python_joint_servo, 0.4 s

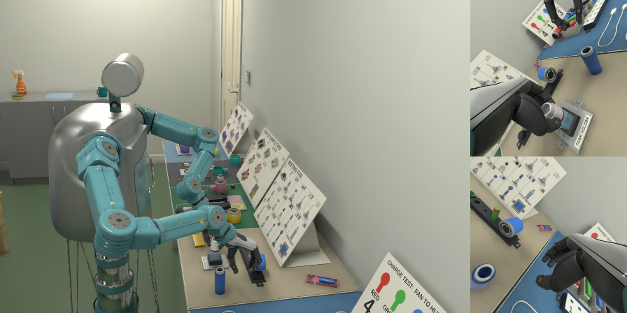R joints 48 66 -58 112 49 -52 34, 482 -301 133, 0 0 -100, 97 26 0, 28, tips 16 25 124, 24 68 125, 6 68 125. L joints 79 4 -111 103 30 -77 100, 390 -69 82, 0 1 -100, -96 27 0, 25, tips 17 -26 124, 23 -67 125, 6 -66 125. Torso joints 361. Base. Camera 440 -1494 920, 1 94 -34, 100 0 2
right.servo_j([0.830, 1.149, -1.020, 1.949, 0.854, -0.916, 0.593])
right.gripper.move(0.028)
right.move_thumb(0.016, 0.025, 0.124)
right.move_index(0.024, 0.068, 0.125)
right.move_middle(0.006, 0.068, 0.125)
left.servo_j([1.378, 0.064, -1.937, 1.801, 0.531, -1.345, 1.746])
left.gripper.move(0.025)
left.move_thumb(0.017, -0.026, 0.124)
left.move_index(0.023, -0.067, 0.125)
left.move_middle(0.006, -0.066, 0.125)
torso.move(0.361)
base.move(0.000, 0.000, 0.000)

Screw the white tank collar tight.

right.servo_j([0.830, 1.149, -1.020, 1.948, 0.854, -0.915, 0.592])
right.move_index(0.024, 0.069, 0.125)
left.servo_j([1.633, 0.147, -2.183, 1.754, 0.718, -0.496, 1.072])
left.gripper.move(0.010)
left.move_thumb(0.020, -0.065, 0.107)
left.move_index(0.021, -0.047, 0.118)
left.move_middle(0.005, -0.047, 0.117)
